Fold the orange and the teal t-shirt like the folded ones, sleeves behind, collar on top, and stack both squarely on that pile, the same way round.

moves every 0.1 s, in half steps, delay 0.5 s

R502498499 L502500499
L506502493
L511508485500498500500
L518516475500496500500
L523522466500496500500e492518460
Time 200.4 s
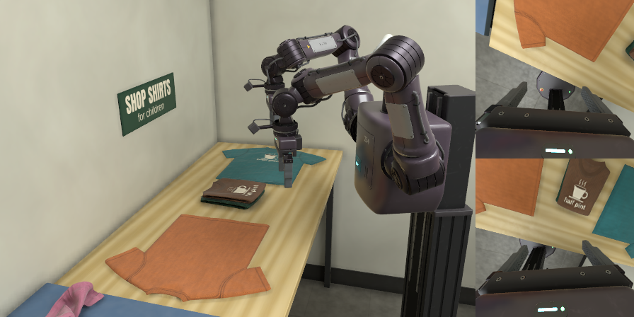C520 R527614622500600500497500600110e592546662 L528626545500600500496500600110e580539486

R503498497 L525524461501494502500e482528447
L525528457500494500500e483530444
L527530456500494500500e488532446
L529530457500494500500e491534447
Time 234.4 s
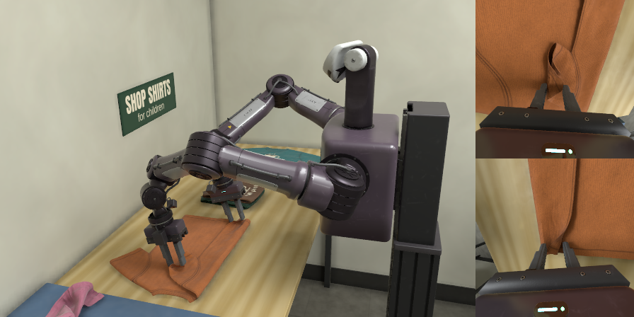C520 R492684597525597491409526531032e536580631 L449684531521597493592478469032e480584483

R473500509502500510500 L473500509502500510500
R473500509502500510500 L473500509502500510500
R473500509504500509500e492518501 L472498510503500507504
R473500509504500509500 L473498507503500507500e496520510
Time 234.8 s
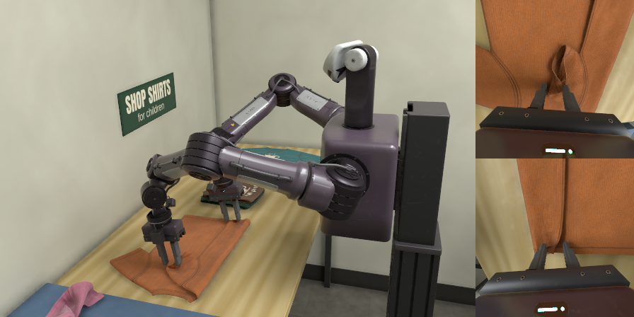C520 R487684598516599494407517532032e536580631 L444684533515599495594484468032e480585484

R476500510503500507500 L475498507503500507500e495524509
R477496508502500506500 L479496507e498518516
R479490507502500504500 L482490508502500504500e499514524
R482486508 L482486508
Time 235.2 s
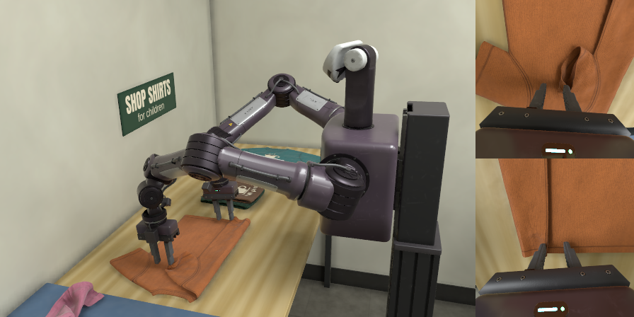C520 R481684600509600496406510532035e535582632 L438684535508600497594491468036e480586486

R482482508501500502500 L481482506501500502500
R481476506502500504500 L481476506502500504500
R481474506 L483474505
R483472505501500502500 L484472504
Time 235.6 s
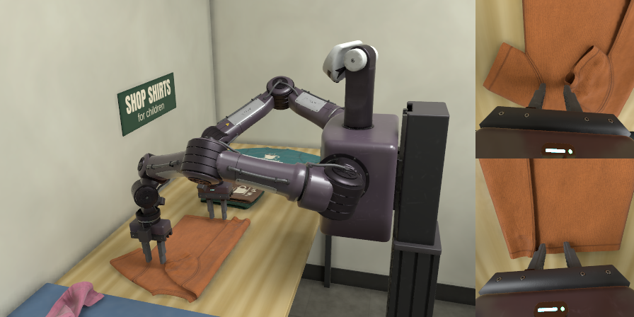C520 R475684602504600498405505532035e534582631 L432684537505600499595495468036e480589488

R486474504501500502500 L486474504501500502500
R487474505 L486474504
R489474505501500502500 L489474505501500502500
R491476504 L493478503
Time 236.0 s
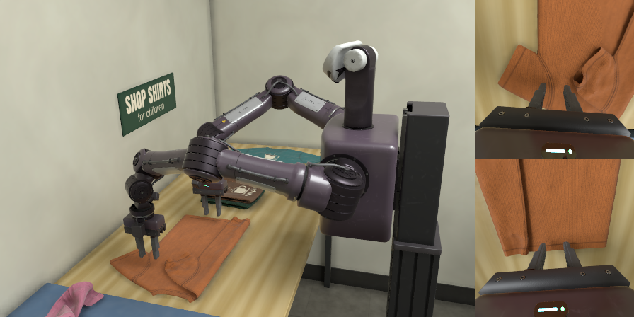C520 R470680604502600499405503532035e534581629 L427680539503600499595497468036e480588491

R493480503501500502500 L496480500499498503500
R494484501 L496484500
R496488500 L498488501501500502500
R500492500 L500494500
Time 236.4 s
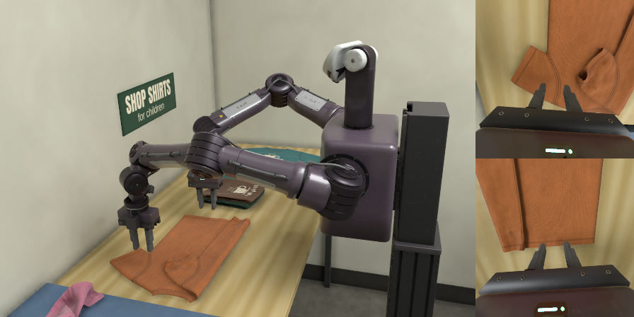C520 R466674605501600499405502532035e533579627 L423674540502600500595498468036e482587495

R502496499
hold
hold
hold
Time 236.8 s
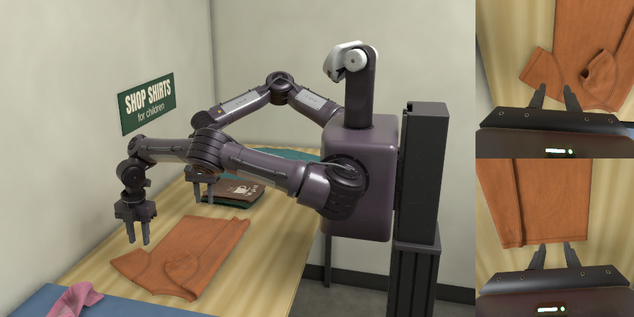C520 R464670606500600500405500532035e533577626 L421670541500600499595500468036e482586497

B506500501
B517500501
B527500501
R494504502500500500500 B531500502
B530500502
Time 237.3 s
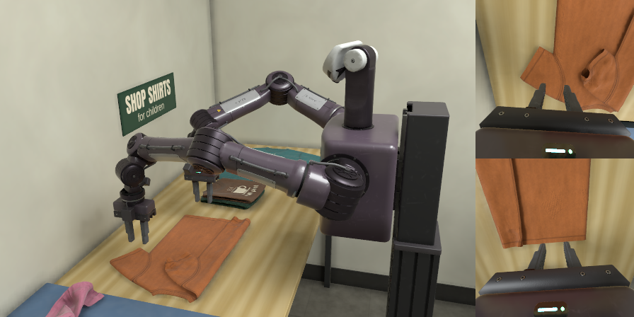C520 R464670606500600500405500532035e533577626 L421670541500600500595500468036e482586497

B524500502
L511490495 B512500501
hold
hold
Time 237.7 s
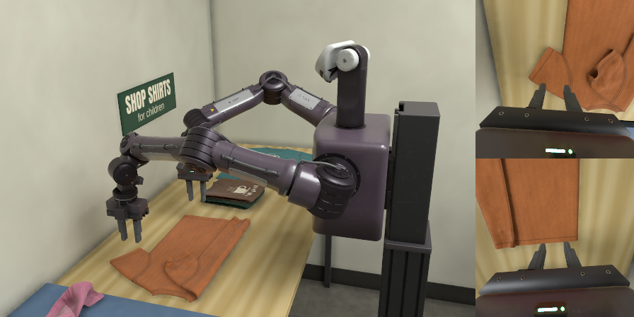C520 R454670609500600500405500532035e523578629 L411670543500600500595500469036e473587500

hold
R498504501
hold
hold
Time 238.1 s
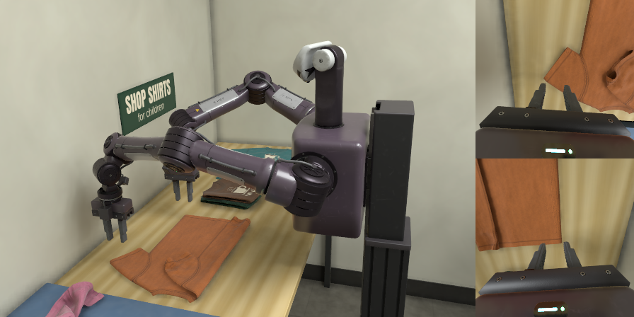C520 R447670611500600500405500531035e517577632 L404670545500600500595500469036e467585501

hold
hold
hold
R502500499 L504500498
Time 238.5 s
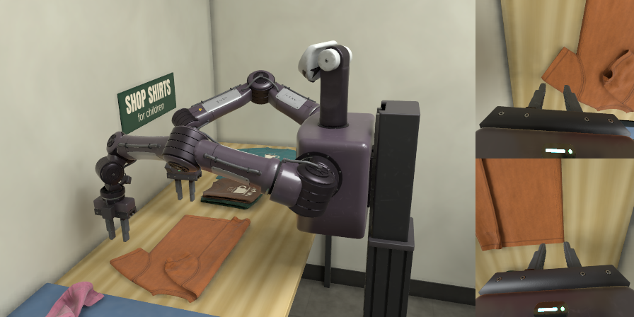C520 R448670610500600500405500532035e517577631 L405670545500600500595500469036e467586501

R502508499 L504508500
R502518499 L504518500
R503526501 L504526500
R503532501 L503532501
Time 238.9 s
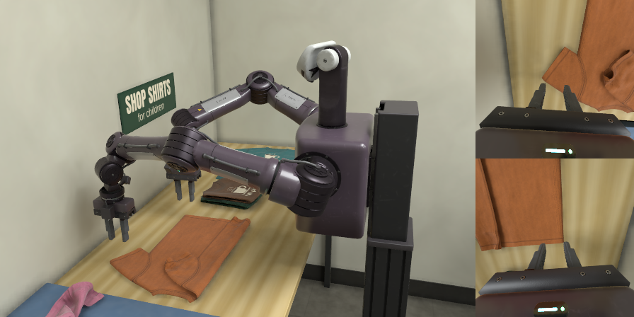C520 R448670610500600500405500531035e517577631 L405670545500600500595500469036e467586501

R503536501 L503534503
R503536501 L505536502500502500500
R503534501 L505536502
R503534501 L505534502
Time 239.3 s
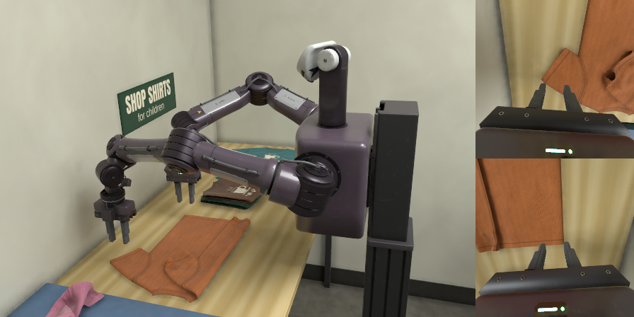C520 R448673610500600500405500531035e516579631 L405673545500600500595500469036e466588501

R503528501 L505528502
R503520501 L504520500
R502508499 L504510500
hold
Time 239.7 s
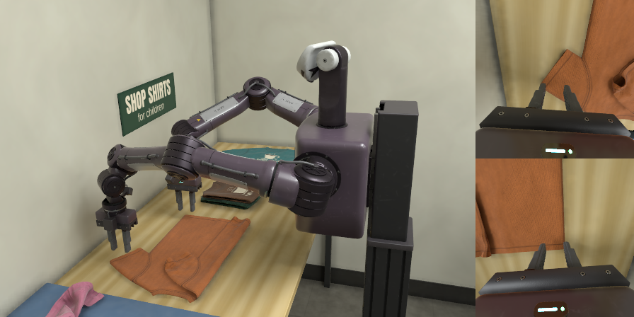C520 R448682611500600500405500532035e515584632 L406682546500600500595500468036e466593503

hold
hold
L503498497
hold
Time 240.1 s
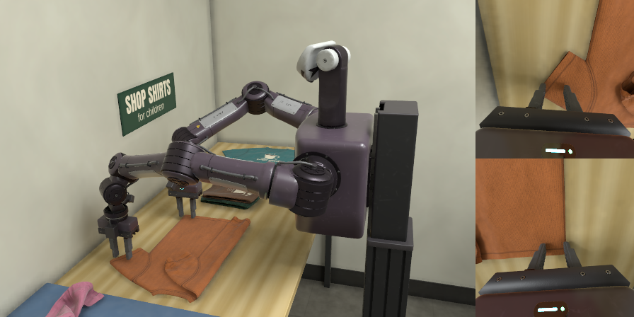C520 R448687611500600500405500531035e514587632 L406687547500600500595500468036e465596503

R501498497 L503498497
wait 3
R504502498 L505500496
R504508498 L507506495
R504510498 L507512495
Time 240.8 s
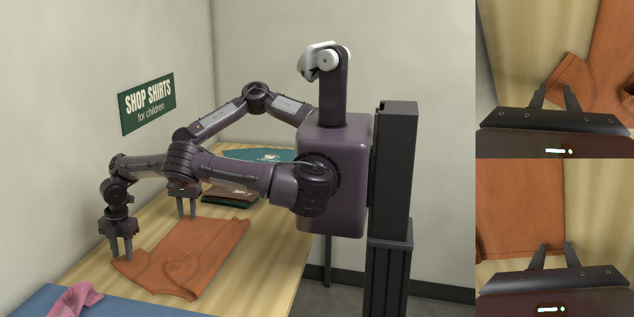C520 R448686611500600500405500531035e514586632 L406687547500600500595500468036e465596504

R504512498 L507514495
R504510498 L505510496
R504506500 L503508497
R504508500 L503508497
R504506498 L505508496
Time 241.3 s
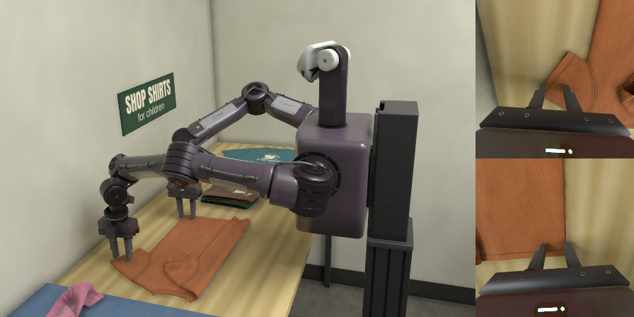C520 R448688611500600500405500531035e514587632 L406688546500600500595500468036e465596503

hold
hold
hold
hold
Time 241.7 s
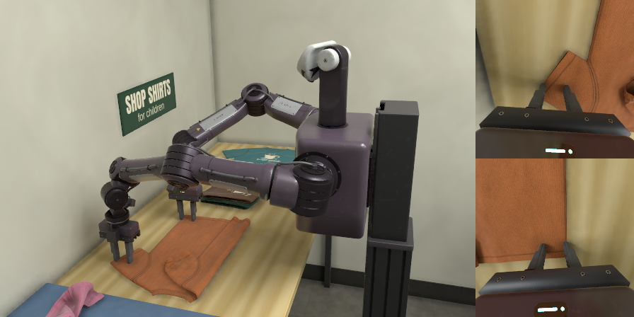C520 R448689611500600500405500532035e513588632 L406689546500600500595500468036e465597503

R504504498500500500490 L503508497500500500490
hold
L505506496
hold
L503506497499500498497
hold
R500504500500500500490 L503506497500500500490
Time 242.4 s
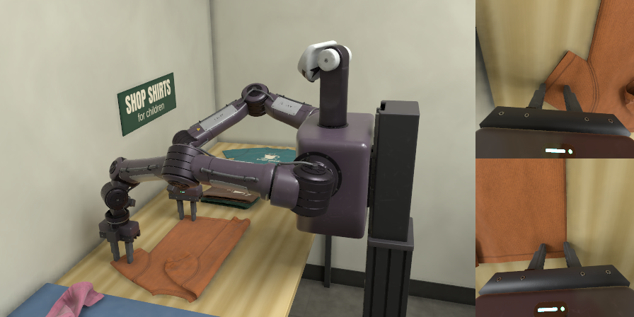C520 R448689611500600500405500532035e513588632 L406689546499600500595501468036e465597502

hold
R502506499501500502497 L505508496
hold
R503504501500500500493 L505508496497500499493
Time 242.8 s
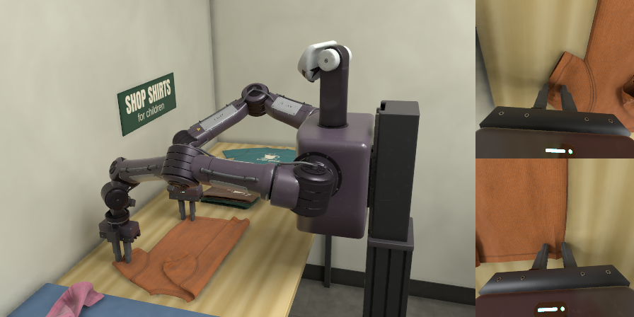C520 R449689611500600500405500532025e513588632 L406689546500600500595500468023e465597503

R503504501502500499493 L505506496499500498493
hold
R502506499500500500500 L503508497500500500500
hold
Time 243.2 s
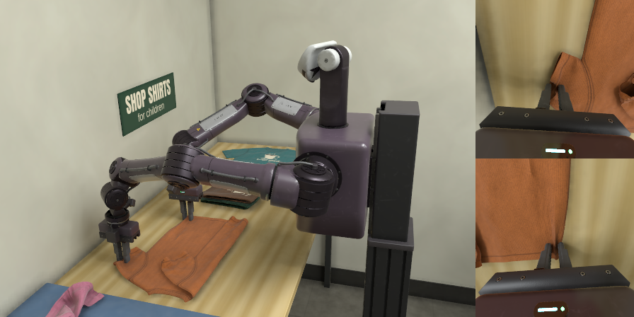C520 R448689611500600500405500532013e514588632 L406689546499600501595501468014e465597502

R501504502
hold
hold
R502506499
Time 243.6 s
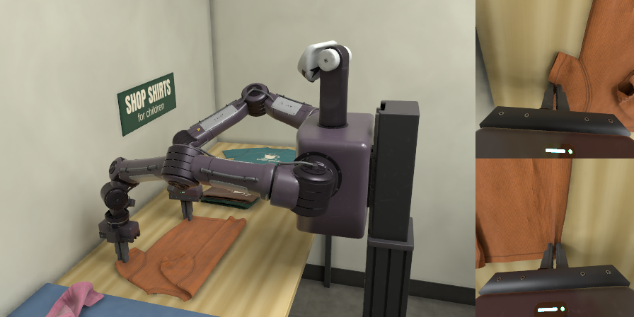C520 R448689611500600500405500532005e513588632 L406689546500600501595500468005e465597502

L504506498
R502504499
hold
hold
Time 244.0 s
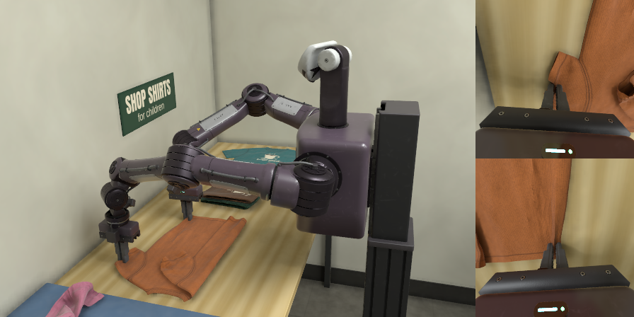C520 R448689611500600500405500532005e513588632 L406689546499600501595501468005e465597502

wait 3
R502506499
hold
L503508497
R503504501
hold
hold
R502506499 L505506496
hold
hold
R503504501
L504508498
hold
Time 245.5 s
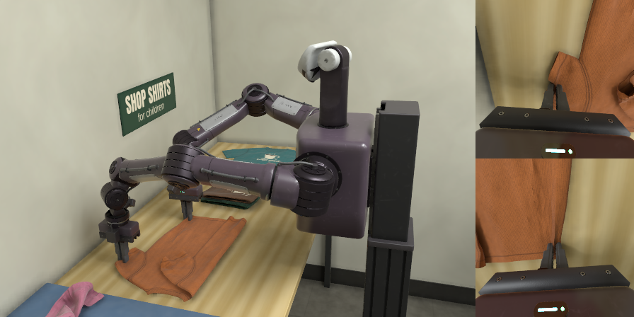C520 R448689611500600500405500532005e513588632 L406689546500600501595501468005e465597502

L503506497
R502506499
hold
hold
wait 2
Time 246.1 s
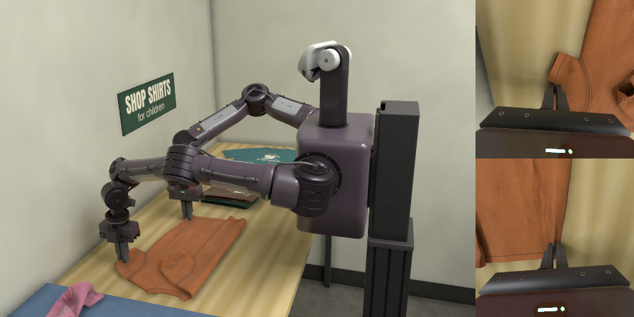C520 R448689611500600500405500532005e513588632 L406689546500600501595501468005e465597502

L504508498
hold
R503504501
L503506497
R502506499
hold
hold
hold
hold
L504508498
hold
hold
L503506497
hold
R502504499
hold
hold
hold
R502506499
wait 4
R503504501 L504502498
R503502501 L506496498
R502500499 L505488496500500500495
R502496499 L505480496
R504494500 L507474497
R506490499 L511472495
R506488498 L515468494
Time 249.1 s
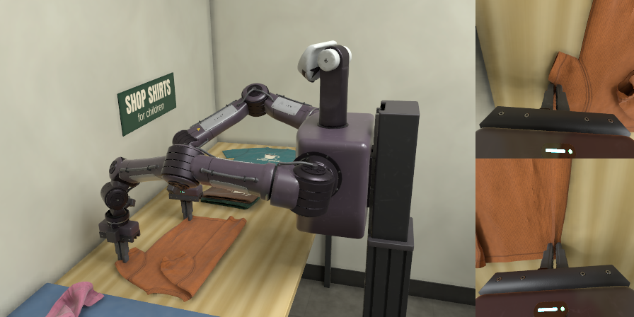C520 R448689611500600500405500532005e513588632 L406689546500600500595500468005e465597502

R506488498 L517466493
R506488499502500504500 L520466491502500504500
R508486499504500509500 L522466491501500508500
R509486496505500511500 L527464491502500510500
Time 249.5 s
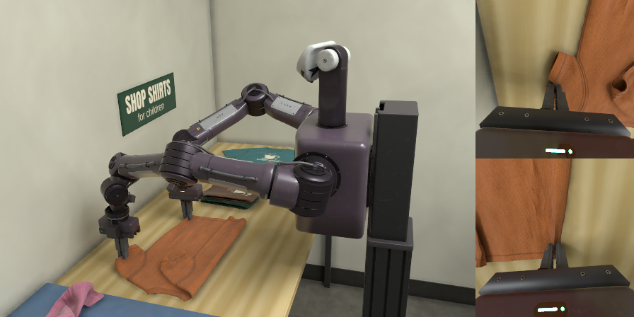C520 R449688611500600500405500532005e514588633 L407684546500600500595501468003e465593499

R509486496505500511500 L530466489505500511500
R509488496503500512500 L532470488505500511500
R509488496503500512500 L534472488505500511500
R512490497505500511500 L536474487505500511500
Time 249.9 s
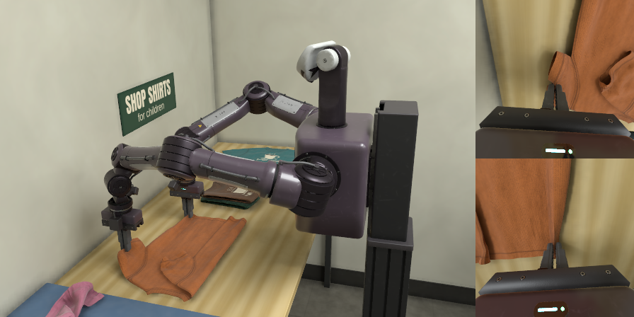C520 R450685610497600501405497532005e516586635 L411677544496600501595504468003e465587492

R512490497505500511500 L539476485502500510500
R511490495503500512500 L542480486502500510500e511484465
R511492495503500512500 L540484487505500511500e512486462
R513494495505500511500 L542486486505500511500
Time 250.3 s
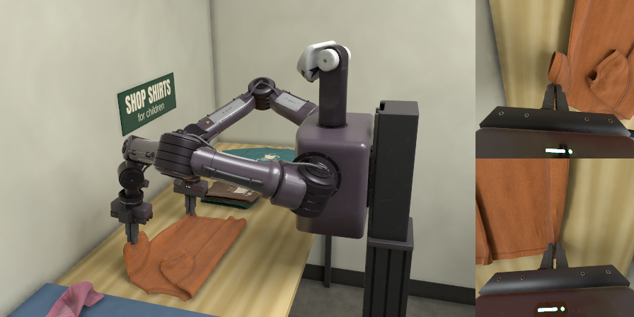C520 R451683610488599504406487531005e520584639 L417670542488599504594513468003e466582479

R514494496505500511500 L541490485504500509500
R514494496503500512500 L541494485504500509500
R512496497503500512500 L544496486503500512500
R511498495505500511500 L544498486503500512500
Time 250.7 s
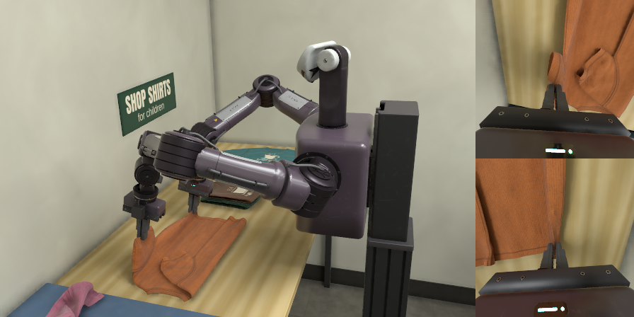C520 R453681609479598507407478531005e524583642 L426666539479598507592522469003e469578469

R511498495505500511500 L539502485505500511500
R512498497505500511500 L539508485505500511500
R512500497505500511500e505496502 L540510487503500512500e505500487
R512502497503500512500 L537514489503500512500e503500492
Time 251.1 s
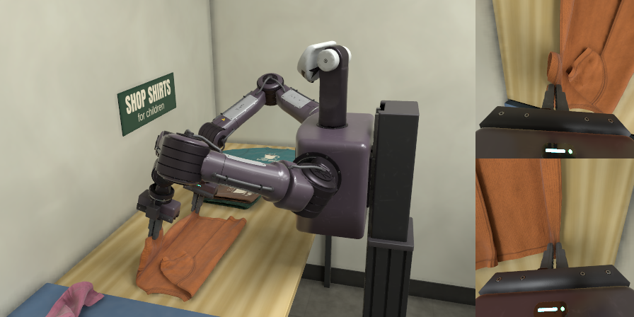C520 R456680608471595510410469530005e528582645 L435664536471595510590531469003e471577460

R512502497503500512500 L534516488505500511500
R509504496505500511500 L532518488504500509500
R509506496505500511500 L530522489502500510500
R507506497505500511500 L527526491503500512500
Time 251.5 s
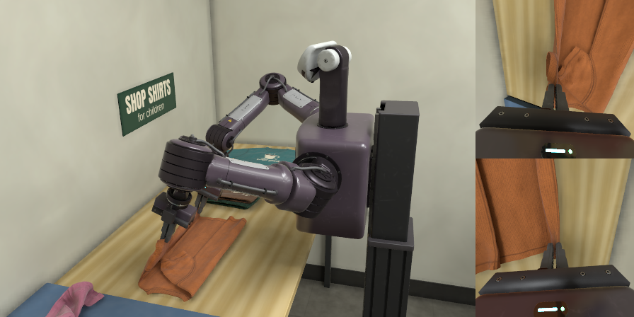C520 R458680607463592513413461529005e529582646 L444666533463592513587539471003e473578455

R508506499503500512500e501518508 L525528492503500512500
R507506497503500512500e503526512 L518528492505500511500
R506506499502500510500e499526507 L515528494505500511500
R504506498504500509500 L514526496504500509500
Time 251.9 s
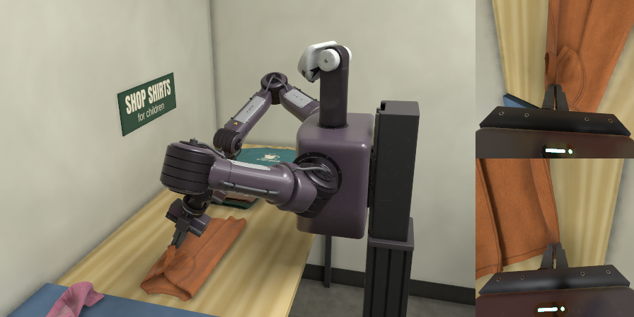C520 R460681607455588515417452528005e530582647 L451670531455588515584547472003e473580454

R504506498504500509500 L510524498501500508500
R504506498503500507500 L507522497501500508500
R502504499502500506500 L506518498503500507500e492526501
R502504499502500506500 L504514498502500506500e494526496
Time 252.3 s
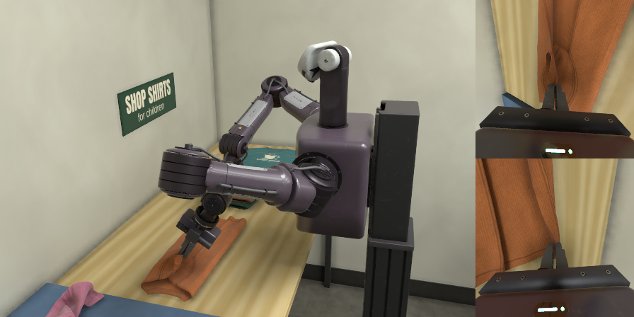C520 R461683607448584518421445527004e531586649 L455676529448584518579555473003e471583455

R502504499 L502510499502500504500e495524498
L502506499e497516497
hold
hold
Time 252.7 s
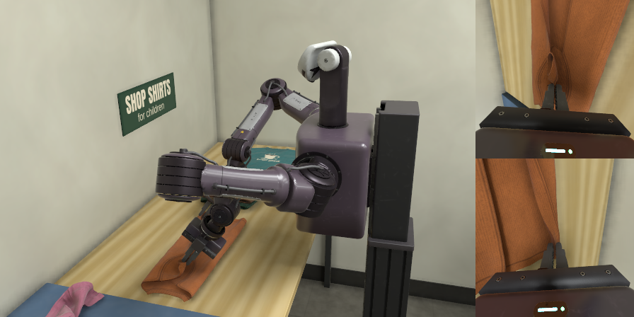C520 R461684606443580519424440525004e530588649 L456681529443580519576560474003e469587457

hold
hold
hold
L502498504
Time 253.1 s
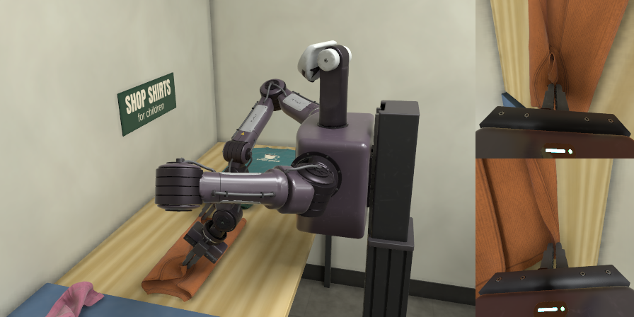C520 R461685606442579520425439525004e530588649 L456683529442579519575561475003e468590457

hold
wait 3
R502498499499500498506 L502498499499500498510
R502498499498500494508 L502498499498500494500
R502498499497500493500 L502498499497500493500
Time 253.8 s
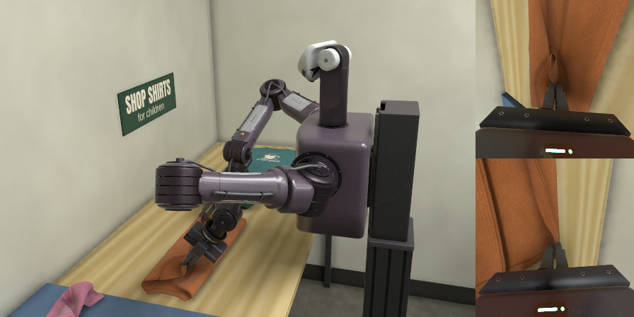C520 R461685606442579520425439525004e530588649 L456683529442579520575561475003e468590457

R502496499497500493506 L502498499497500493513
R504496500496500491500 L502496499496500491500
R504496500495500489503 L504496498497500488505
R504498498496500486500 L506498498496500486500
R503498497496500484503 L506498498494500485503
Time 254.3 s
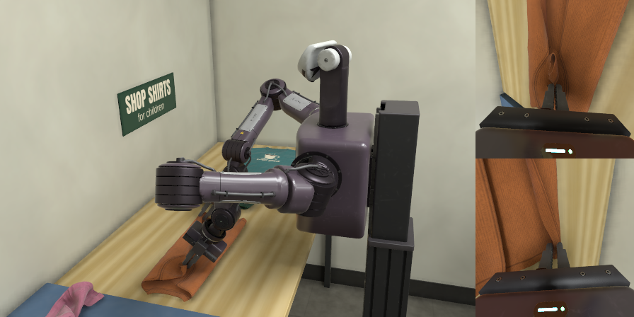C520 R461685606445581519423442526012e530588649 L456683529445582518577558474003e469590457

R506496498494500485500 L507498497494500485500
R508496499493500483503 L510498498495500483505
R510498498494502481500 L510498498494500481500
R511498495494500481500 L511498495494500481500
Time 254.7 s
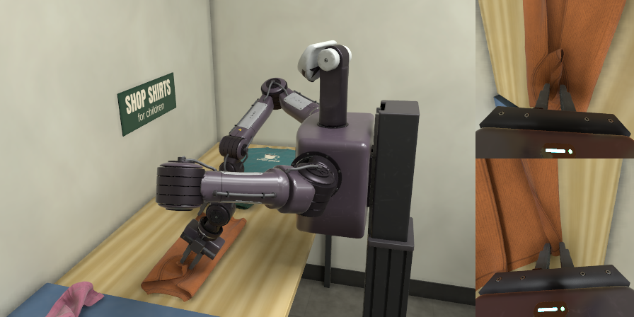C520 R462684606452586516418450527017e531587649 L457683529453587516582550472020e469589455

R513500495492500482500 L515500494495500483500
R516500496493500483500 L521500493494500485500
R521500493496500484500 L531500491494500485500
R527500491496500486500 L538500488494500485500e501494502
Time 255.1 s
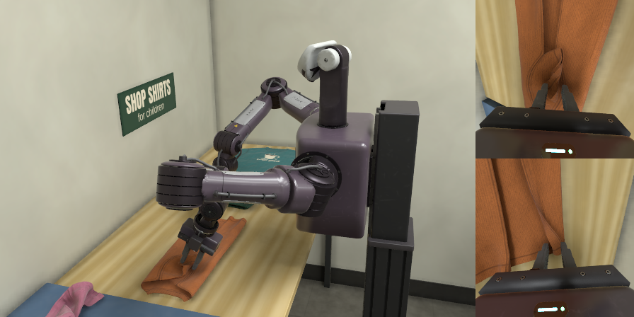C520 R463684606464593512412462530023e530586648 L458683529465593512588537470028e470588454

R530500489496500486500 L541502485496500484500e503496501
R532500488496500484500 L541502485496500484500
R528500490494500485500 L536502487494500485500
R525502492494500485503e496496495 L528502490494500485503
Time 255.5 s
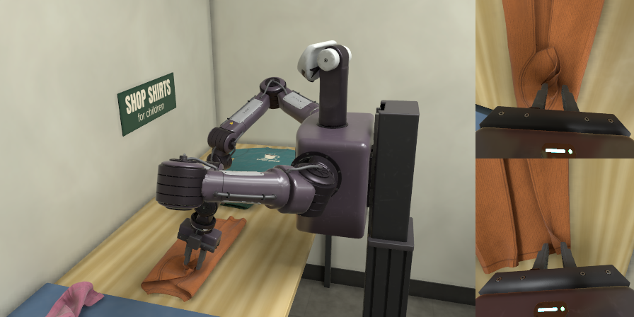C520 R466684605477597508408476531023e529586648 L462683527477597508592525469028e470588455

R521500493495500489500 L517498495495502487500
R517496493498500490505 L507496497498504490505
R515490494 L503490497499504494500
R510486493498500496504 L500482496499506498500
